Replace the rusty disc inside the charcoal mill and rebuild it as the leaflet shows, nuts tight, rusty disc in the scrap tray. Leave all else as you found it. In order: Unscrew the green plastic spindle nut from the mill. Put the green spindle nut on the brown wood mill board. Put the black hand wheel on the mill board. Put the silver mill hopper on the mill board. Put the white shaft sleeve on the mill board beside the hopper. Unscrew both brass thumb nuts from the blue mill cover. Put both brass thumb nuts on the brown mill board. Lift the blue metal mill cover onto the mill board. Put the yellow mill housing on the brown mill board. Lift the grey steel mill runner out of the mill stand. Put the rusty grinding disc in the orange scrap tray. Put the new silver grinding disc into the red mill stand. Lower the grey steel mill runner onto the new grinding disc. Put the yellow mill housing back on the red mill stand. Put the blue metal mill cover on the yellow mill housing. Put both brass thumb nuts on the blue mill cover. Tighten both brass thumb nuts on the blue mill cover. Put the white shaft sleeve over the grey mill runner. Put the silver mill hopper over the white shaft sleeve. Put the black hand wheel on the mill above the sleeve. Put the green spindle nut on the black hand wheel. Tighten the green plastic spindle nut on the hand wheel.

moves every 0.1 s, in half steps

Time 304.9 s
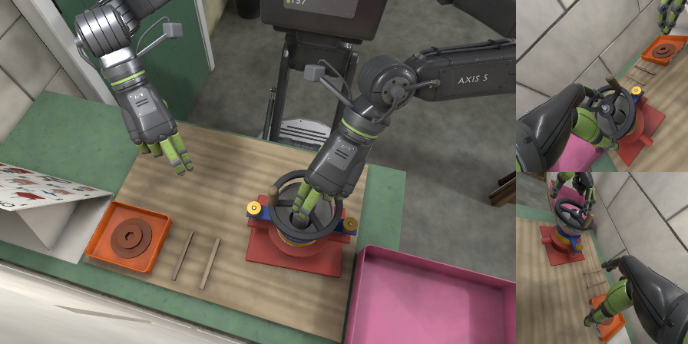C563 R456635332500600500549500413096t515488623i524606624m506606625r490541567l479540559e416623412 L524636310493600503554502584094t516508624i523401627m506398626r490457557l478459551e617586342

L502472502i501494498m500495500r500502506l501502506
Li500496499l500501504
Ll500500503
Li500499500r500500502l500500502
L502498502r500500502
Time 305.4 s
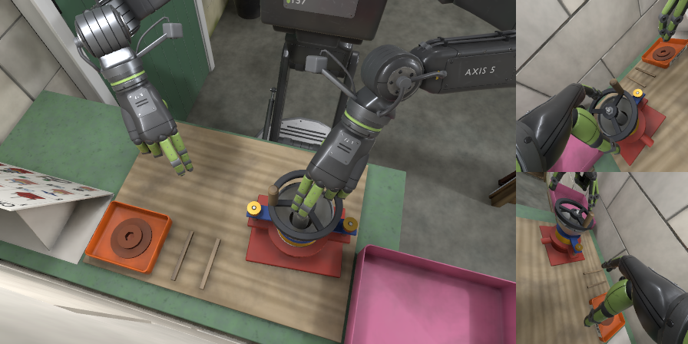C563 R456635332500600500549500413096t515488623i524606624m506606625r490541567l479540559e416623412 L524632310493600503554502584096t516512623i524394624m506393626r490459564l478460558e617585342

hold
Lr500500502l500500501
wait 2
Ll501501501
hold
L504494506500502500500t499482502i500514501m500512500
L507490512500504500500
L521488527498510500500t500484501i500513500m500511499
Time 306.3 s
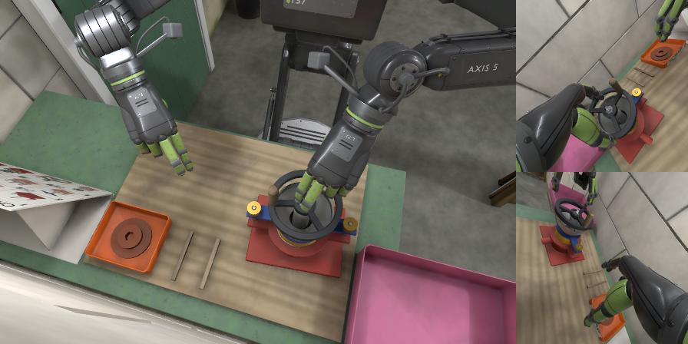C563 R456635332500600500549500413096t515488623i524606624m506606625r490541567l479540559e416623412 L525631311493600503556502583076t515497625i524408625m506404626r490459566l479461560e618585342

L538492548498522498500t500488500i500511500m500511500e545500520
L551496564498532498500t500487500i500512500m500512500e559504529
L555502573498536498500t500492500i500512500m500512500e567508535
L555508573498536498500t500495500i500510500m500512500e562514537
L551514568500536498500t500498500i500505500m500505500e560518539
